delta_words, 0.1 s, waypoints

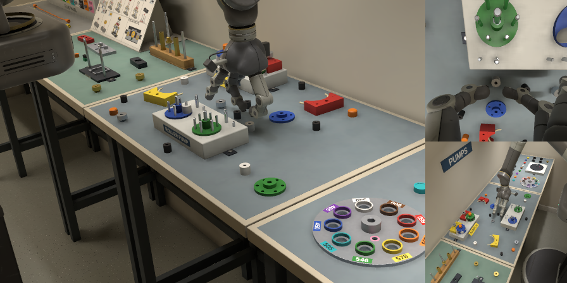R 29 554 1280, 0 100 1, -51 -1 86, 23, tips 0 -24 158, 30 124 157, 0 22 161, -30 125 157. Base. Camera 602, -4 44 90, 100 10 0

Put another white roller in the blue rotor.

R left 1 down 15 tipaway 0 close 8t500502499i500498502m500496498r500498502 B500500500
